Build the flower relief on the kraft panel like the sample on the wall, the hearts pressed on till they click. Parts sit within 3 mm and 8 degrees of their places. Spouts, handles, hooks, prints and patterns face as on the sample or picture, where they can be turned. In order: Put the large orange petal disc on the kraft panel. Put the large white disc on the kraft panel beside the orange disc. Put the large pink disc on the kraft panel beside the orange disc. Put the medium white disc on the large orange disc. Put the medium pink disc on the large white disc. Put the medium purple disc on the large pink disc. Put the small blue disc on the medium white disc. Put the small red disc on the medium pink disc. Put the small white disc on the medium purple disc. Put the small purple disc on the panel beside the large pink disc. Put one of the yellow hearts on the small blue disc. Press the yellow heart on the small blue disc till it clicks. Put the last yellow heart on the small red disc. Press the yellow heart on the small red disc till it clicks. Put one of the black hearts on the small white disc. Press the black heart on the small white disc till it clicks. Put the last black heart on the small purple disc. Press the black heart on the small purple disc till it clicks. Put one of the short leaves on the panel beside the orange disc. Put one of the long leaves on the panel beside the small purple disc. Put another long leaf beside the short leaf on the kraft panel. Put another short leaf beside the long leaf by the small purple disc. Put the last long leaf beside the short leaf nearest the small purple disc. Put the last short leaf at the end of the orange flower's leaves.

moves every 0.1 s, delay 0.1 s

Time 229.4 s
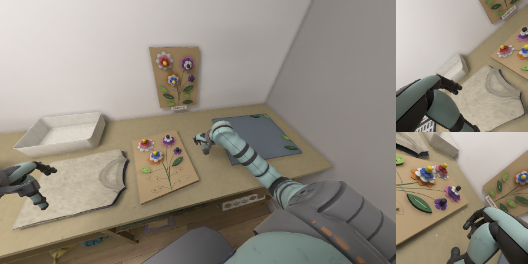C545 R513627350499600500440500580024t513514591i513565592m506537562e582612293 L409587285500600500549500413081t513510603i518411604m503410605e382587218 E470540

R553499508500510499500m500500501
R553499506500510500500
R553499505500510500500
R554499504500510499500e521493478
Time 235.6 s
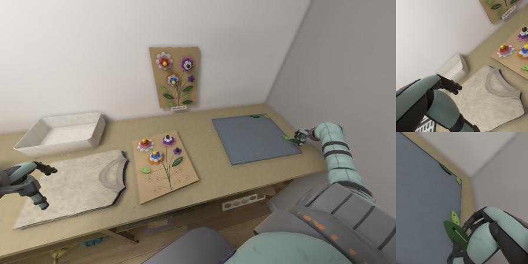C545 R646631370500600500524500597014t514521591i515557592m506537554e611592281 L408587285500600500549500413081t513510603i518411604m503410605e382588218 E470540

R485489494
R490496496
hold
hold
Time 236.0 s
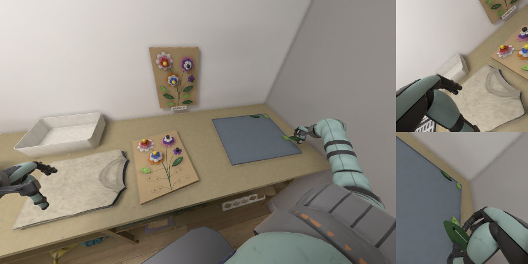C545 R641627368500600500524500597014t514521591i515557592m506537554e613592277 L408587285500600500549500413081t513510603i518411604m503410605e382588218 E470540

hold
hold
B501504500
B503511500
B505519500
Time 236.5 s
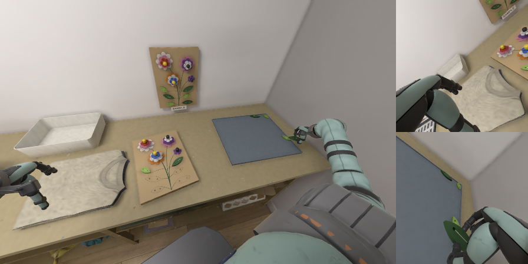C545 R641627368500600500524500597014t514521591i515557592m506537554e612592277 L408587285500600500549500413081t513510603i518411604m503410605e381588218 E470540

B507527500
B509534499
B511540499
B512546500
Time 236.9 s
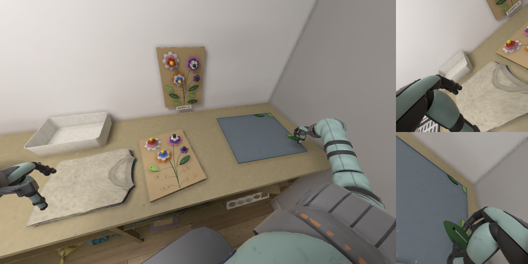C545 R640627368500600500524500597014t514521591i515557592m506537554e612592276 L407587285500600500549500413081t513510603i518411604m503410605e381588217 E470540

B513552500
B515557499
B516560499
B517563499
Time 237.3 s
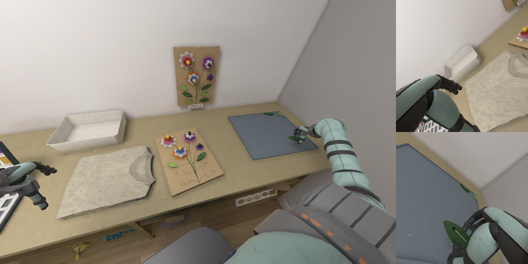C545 R640627368500600500524500597014t514521591i515557592m506537554e612592276 L408587285500600500549500413081t513510603i518411604m503410605e381588218 E470540

B517565499
B517566499
B518567499
B518566499
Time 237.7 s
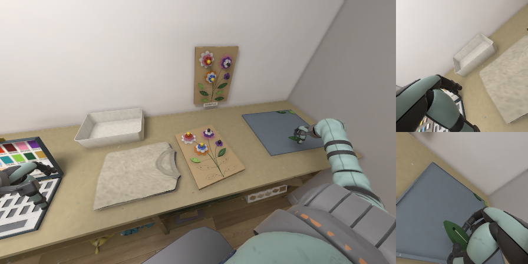C545 R641627368500600500524500597014t514521591i515557592m506537554e613592277 L408587285500600500549500413081t513510603i518411604m503410605e382588218 E470540

R499498499 B517564499
B516562500
B515559500
B514554499
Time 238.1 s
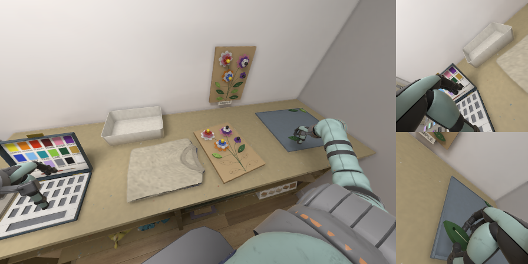C545 R641627368500600500524500597014t514521591i515557592m506537554e614592277 L408587285500600500549500413081t513510603i518411604m503410605e382588218 E470540

B513548499
B511543499
B509536500
B508530500
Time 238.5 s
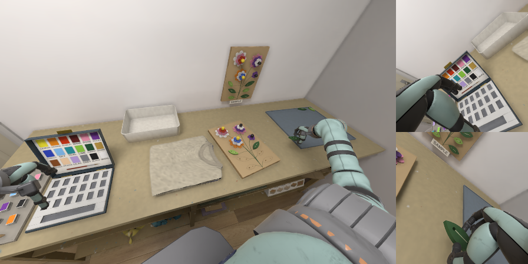C545 R641627368500600500524500597014t514521591i515557592m506537554e614592277 L409588285500600500549500413081t513510603i518411604m503410605e383588218 E470540

B506522500
B504515499
hold
hold
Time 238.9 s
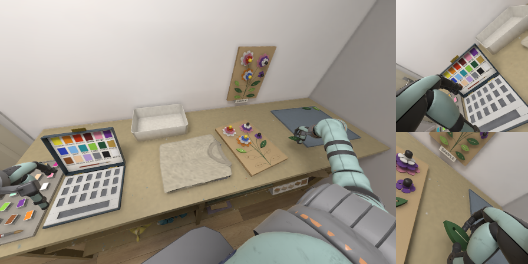C545 R641626368500600500524500597014t514521591i515557592m506537554e615592277 L409588285501600500549500413081t513510603i518411604m503410605e383588218 E470540

hold
hold
hold
hold
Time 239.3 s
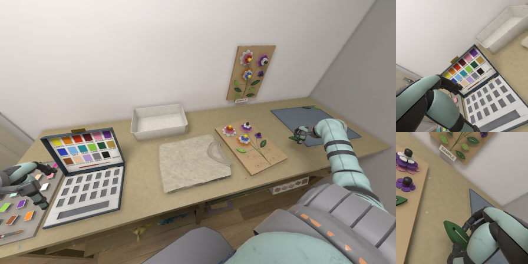C545 R641628368500600500524500597014t514521591i515557592m506537554e612592277 L408587285500600500549500413081t513510603i518411604m503410605e381588218 E470540

hold
hold
hold
R491498496500499500500i501494498m500501499
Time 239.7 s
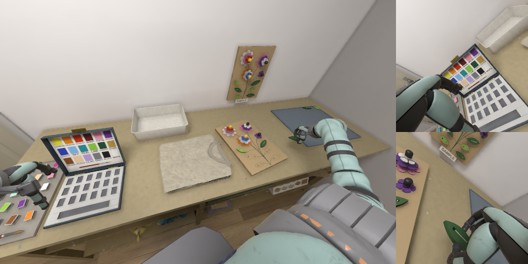C545 R641627368500600500524500597014t514521591i515557592m506537554e614592277 L408587285500600500549500413081t513510603i518411604m503410605e382588218 E470540

R480498493500498500500
R468498489500496500500
R458498487500495500500
R453498485500494500500
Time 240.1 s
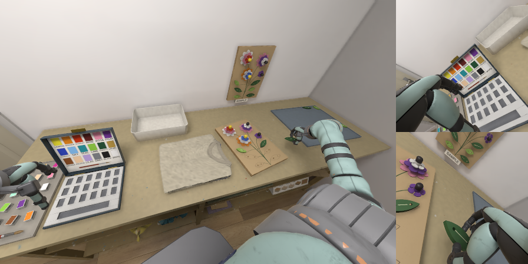C545 R633627366500600500521500598014t514521591i515556592m506538553e613594272 L408587285500600500549500413081t513510603i518411604m503410605e382588218 E470540

R451498484500494501500
R450499485500494501500e494511487
R450499485500494501500e493511490
R450498485500494501500e494509492
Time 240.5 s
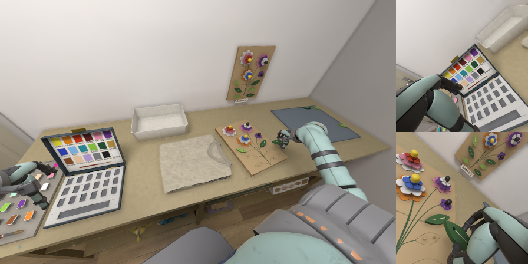C545 R611627360501600501513499599014t514521591i515556592m506538553e611599265 L408587285500600500549500413081t513510603i518411604m503410605e382588218 E470540

R451499484499494501500e494508495
R453500485499494501500
R457502487500495501500
R470510490500496501500
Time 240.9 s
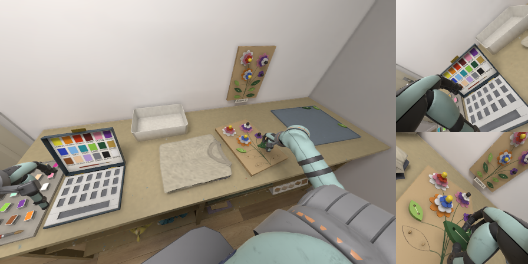C545 R590627354501600500504500600014t514521591i515556592m506538553e609602262 L408587285500600500549500413081t513510603i518411604m503410605e382588218 E470540

R483518494
R493523497
R498525499
R500522499
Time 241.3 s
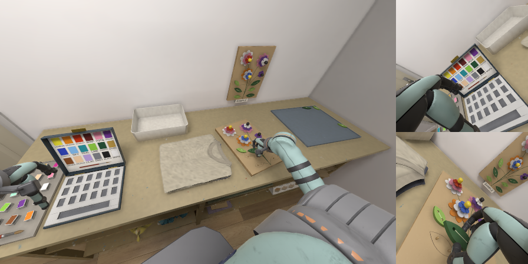C545 R581635352500600500501500600014t514521591i515556592m506538553e605607260 L408587285500600500549500413081t513510603i518411604m503410605e382588218 E470540

R500517499
R500509499
hold
hold
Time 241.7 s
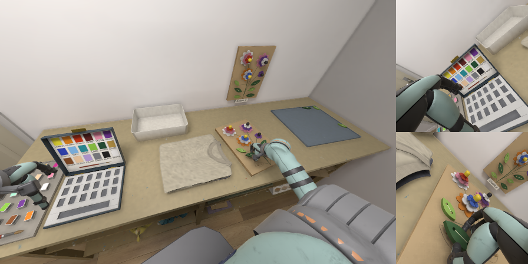C545 R581643352500600500501500600014t514521591i515556592m506538553e602609258 L408587285500600500549500413081t513510603i518411604m503410605e382588218 E470540

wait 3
R501499499
hold
R501498499
hold
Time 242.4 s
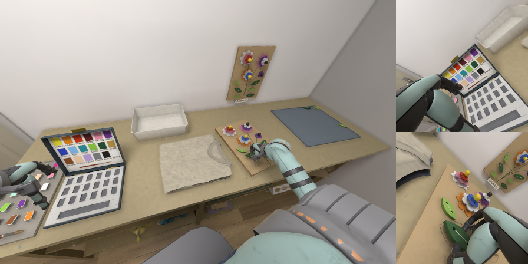C545 R581643352500600500501500600014t514521591i515556592m506538553e602609258 L408587285500600500549500413081t513510603i518411604m503410605e382588218 E470540

hold
R499500499
R499502498500500499500
R499503498
R500503499
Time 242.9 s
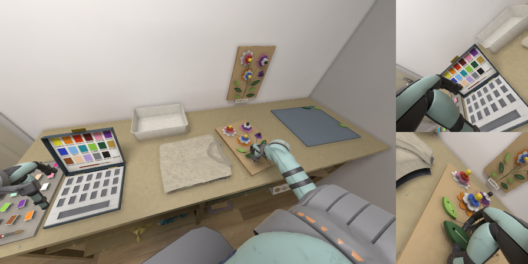C545 R581644351500600500501500600014t514521591i515556592m506538553e602609258 L408587285500600500549500413081t513510603i518411604m503410605e382588218 E470540

R500503499
R500502499
hold
R500499499
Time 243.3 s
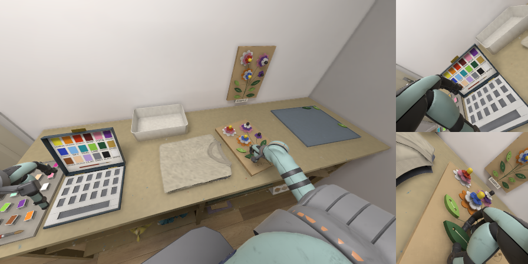C545 R581646351500600500501500600014t514521591i515556592m506538553e601610258 L408587285500600500549500413081t513510603i518411604m503410605e382588218 E470540

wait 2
Rt500502499i501495498
Rt500501500i500498500
Rt500499500i500501500
Rt500498500
Rt500498500i500502500
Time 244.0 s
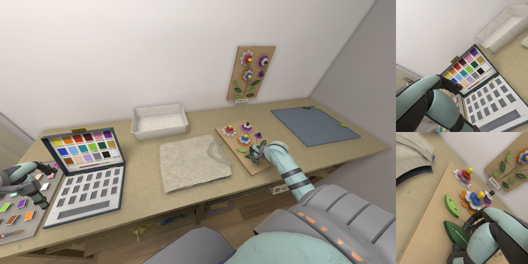C545 R581646351500600500501500600015t514520591i515557592m506538553e601610258 L408587285500600500549500413081t513510603i518411604m503410605e382588218 E470540

Rt500497500i500502500
Rt499496500i499505500
hold
Rt499499500i499504500
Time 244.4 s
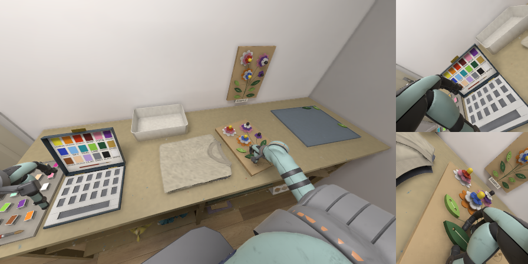C545 R581646351500600500501500600021t514516591i514561592m506538553e601610258 L408587285500600500549500413081t513510603i518411604m503410605e382588218 E470540

hold
R500498499i500502500
R500491499
R500483499i501500500m500499502
R500473499i500499500m500500505
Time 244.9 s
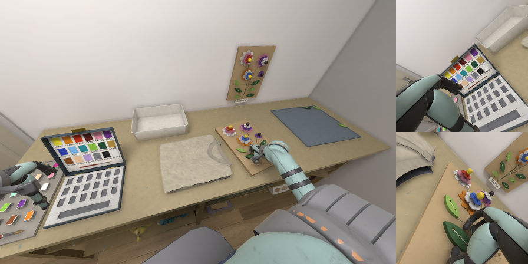C545 R581645351500600500501500600023t513515591i514564592m506538553e602610258 L408587285500600500549500413081t513510603i518411604m503410605e382588218 E470540

R501465500m500500505e508492509
R506465501m500500505
R510470503m500500504
R513482503m500499504
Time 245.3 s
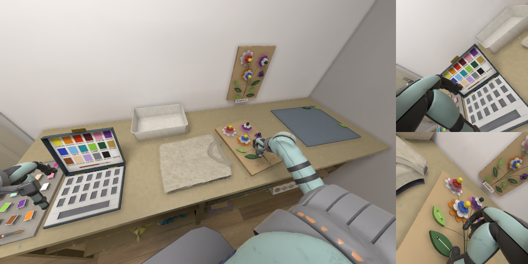C545 R582632352501600500501500600022t513515591i514563592m506537558e606606261 L408587285500600500549500413081t513510603i518411604m503410605e382588218 E470540

R513493503
R508497502
hold
hold
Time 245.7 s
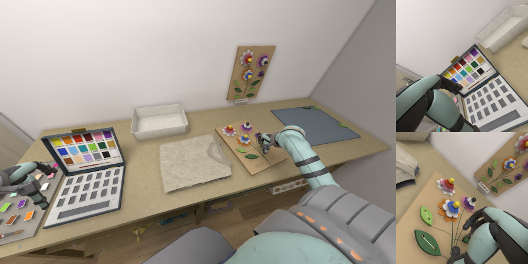C545 R587627353500600500501500600022t513516591i514563592m506536562e608603262 L408587285500600500549500413081t513510603i518411604m503410605e382588218 E470540

hold
hold
hold
B499498501
B496494503
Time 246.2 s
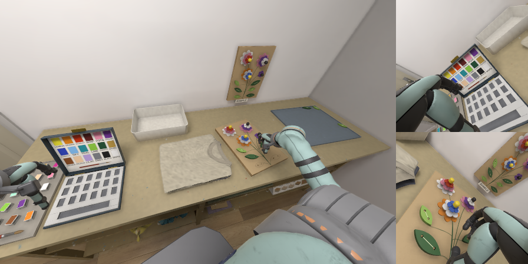C545 R587627353501600500501500600022t513516591i514563592m506536562e609603262 L408587285500600500549500413081t513510603i518411604m503410605e382588218 E470540

B494489505
B492484506
B489479508
B486475510
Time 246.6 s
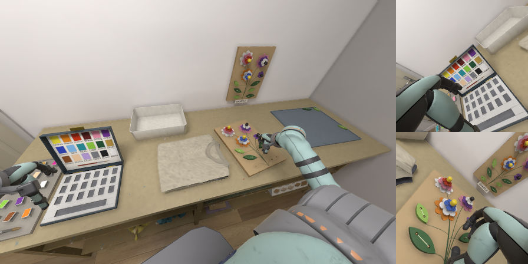C545 R587627353501600500501500600022t513516591i514563592m506536562e608603262 L409588285501600500549500413081t513510603i518411604m503410605e381588219 E470540

B484471512
B483467514
B481463515
B479460517
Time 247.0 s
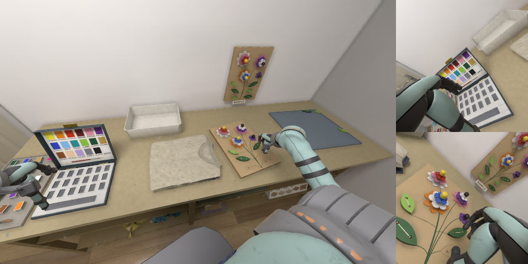C545 R587627353501600500501500600022t513516591i514563592m506536562e607603262 L409587285500600500549500413081t513510603i518411604m503410605e380588219 E470540

B477456518
B475453520
B473449521
B472446522
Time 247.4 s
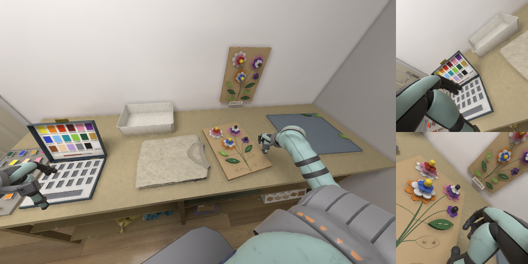C545 R587627353501600500501500600022t513516591i514563592m506536562e606603261 L409587285500600500549500413081t513510603i518411604m503410605e379588219 E470540

B471445523
B470442524
B469440524
B468438525
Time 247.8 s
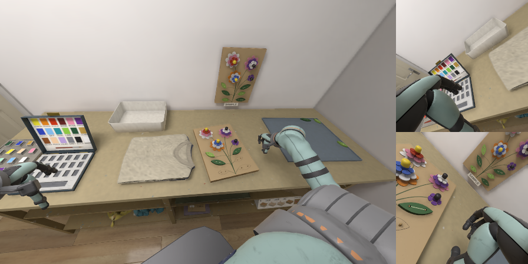C545 R587627354501600500501500600022t513516591i514563592m506536562e605603262 L408587285500600500549500413081t513510603i518411604m503410605e378588220 E470540

B468438526
B467437527
B467436527
B467435526
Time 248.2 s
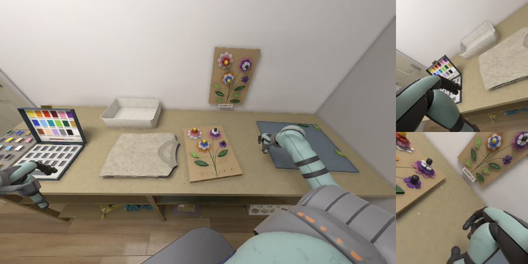C545 R587627354501600500501500600022t513516591i514563592m506536562e605603261 L408587285500600500549500413081t513510603i518411604m503410605e378588220 E470540

B467435526
B467436526
B467437526
B468439526
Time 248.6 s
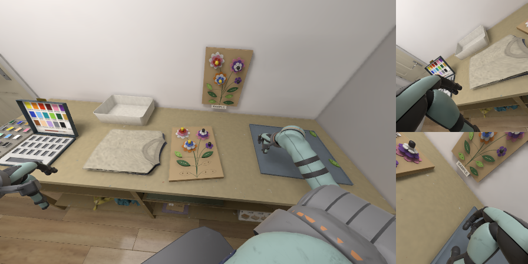C545 R587627354500600500501500600022t513516591i514563592m506536562e605603261 L408587285500600500549500413081t513510603i518411604m503410605e378588220 E470540

B469440525
B469441524
B470443524
B472445523
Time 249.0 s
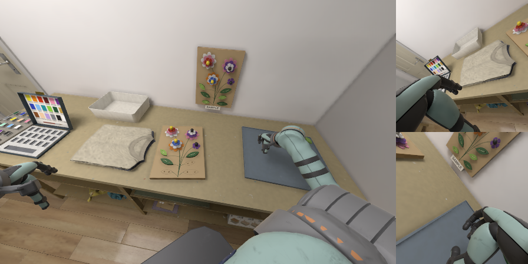C545 R587627354501600500501500600022t513516591i514563592m506536562e605603262 L408587285500600500549500413081t513510603i518411604m503410605e378588220 E470540

B474448521
B475452520
B476455519
B477458517
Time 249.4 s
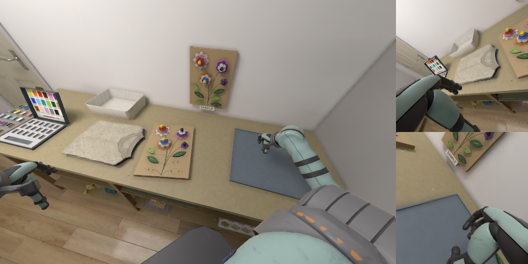C545 R586627353500600500501500600022t513516591i514563592m506536562e605603262 L408587285500600500549500413081t513510603i518411604m503410605e378588219 E470540

B479461516
B482465514
B484470513
B486474511
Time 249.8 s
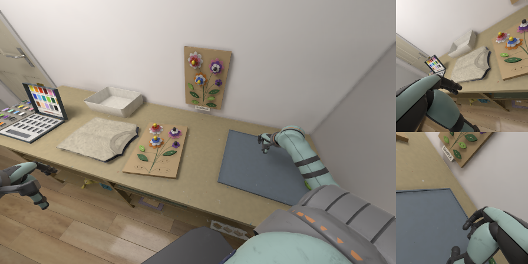C545 R586627354500600500501500600022t513516591i514563592m506536562e606603262 L408587285500600500549500413081t513510603i518411604m503410605e379588219 E470540

B488478509
B491482507
B493487506
B495492504
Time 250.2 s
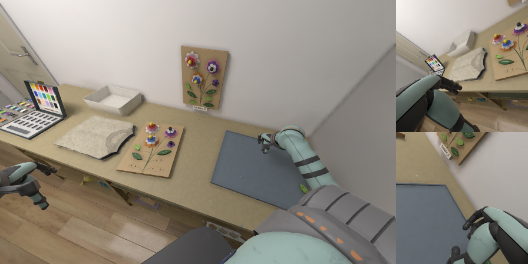C545 R586627353500600500501500600022t513516591i514563592m506536562e607603262 L408587285500600500549500413081t513510603i518411604m503410605e380588219 E470540

B498496502
hold
hold
hold
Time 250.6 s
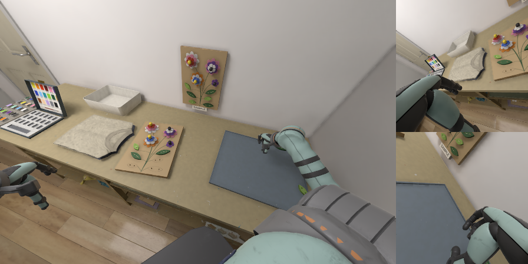C545 R587627353501600500501500600022t513516591i514563592m506536562e608603262 L408587285500600500549500413081t513510603i518411604m503410605e382588218 E470540

hold
hold
R505499499500504500500
R510500500500508500500
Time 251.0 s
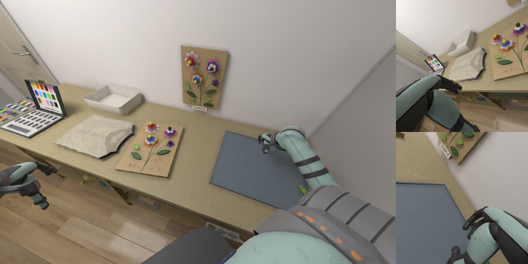C545 R587627353500600500502500600022t513516591i514563592m506536562e608603262 L408587285500600500549500413081t513510603i518411604m503410605e382588218 E470540

R516500501500512500500
R520500501500516500500
R523501502500518500500
R524501502501518499500
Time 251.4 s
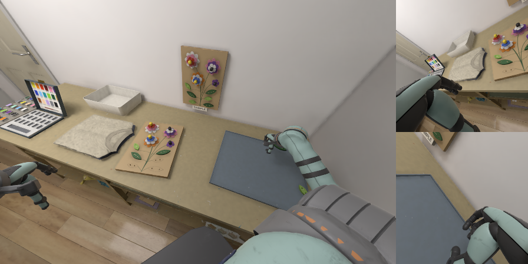C545 R595628354500600500522500598022t513516591i514563592m506536562e608604262 L408587285500600500549500413081t513510603i518411604m503410605e382588218 E470540

R524501501501518499500
R524501501500519500500
R524501502500519500500
R524501502500518499500
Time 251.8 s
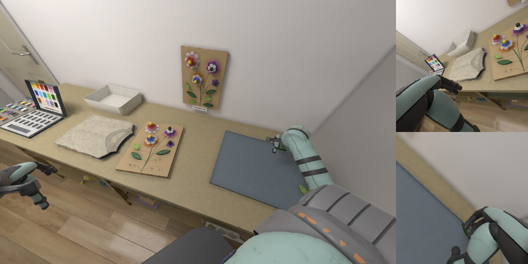C545 R606629355500600500549500587022t513516591i514563592m506536562e606605264 L408587285500600500549500413081t513510603i518411604m503410605e382588218 E470540

R524501501500518499500
R524501501500519499500
R524501502500519500500
R524501502500518500500
